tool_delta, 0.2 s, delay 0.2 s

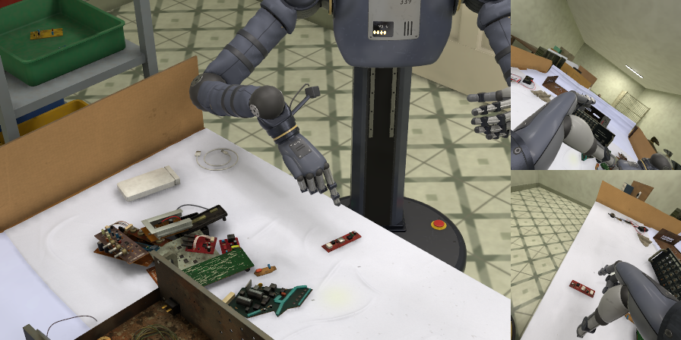R 90 1088 1485, 20 97 13, 53 0 -85, 72, tips 15 -12 123, 15 106 124, 6 44 74, -10 40 66, -21 39 59. L 378 841 1391, -99 13 11, 14 25 96, 96, tips 15 12 123, 21 -106 124, 4 -106 125, -13 -107 122, -28 -104 102. Camera 1213, -3 57 82, 100 5 0

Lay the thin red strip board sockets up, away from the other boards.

done
